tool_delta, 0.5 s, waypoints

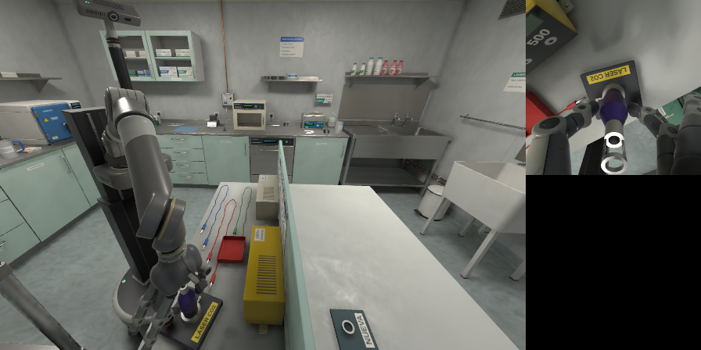R -200 528 296, 0 100 0, -62 0 -79, 48, tips 0 -37 176, 30 118 163, 0 35 178, -30 117 163. Base. Camera 1506, 0 46 89, 100 -1 0

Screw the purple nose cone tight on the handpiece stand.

R500500500500500376499t500500500i500506495m500500500r500507494 B500500500
